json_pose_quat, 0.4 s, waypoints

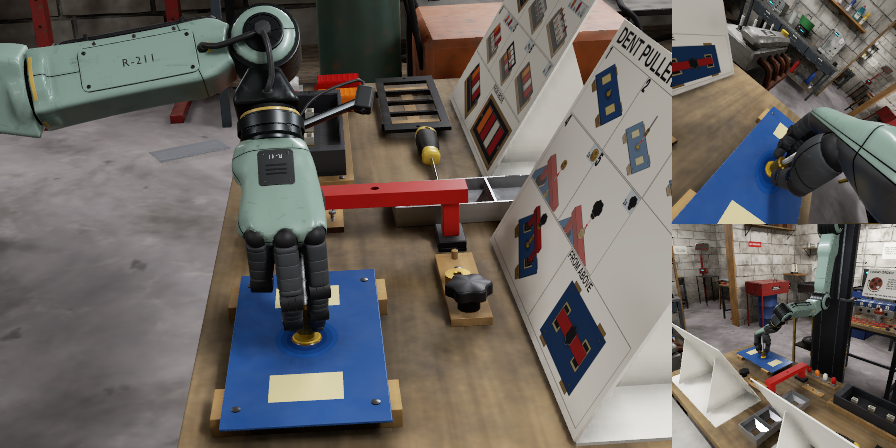R 461 -184 57, -1 0 -100, -21 -98 0, 15, tips 20 38 149, 31 73 150, 8 71 149, -14 51 67. Camera 262 -1073 534, 24 89 -39, 96 -28 -5
{"arm": {"position": [0.461, -0.184, 0.057], "rotation": [0.001, -0.994, 0.107, 0.004], "gripper": 0.015, "thumb": [0.020, 0.038, 0.149], "index": [0.031, 0.073, 0.150], "middle": [0.008, 0.071, 0.149], "ring": [-0.014, 0.051, 0.067]}}

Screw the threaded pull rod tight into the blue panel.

{"arm": {"position": [0.461, -0.185, 0.057], "rotation": [0.001, -0.979, -0.204, 0.003], "gripper": 0.023, "thumb": [0.020, 0.035, 0.148], "index": [0.031, 0.077, 0.150], "middle": [0.008, 0.076, 0.149], "ring": [-0.014, 0.048, 0.077]}}
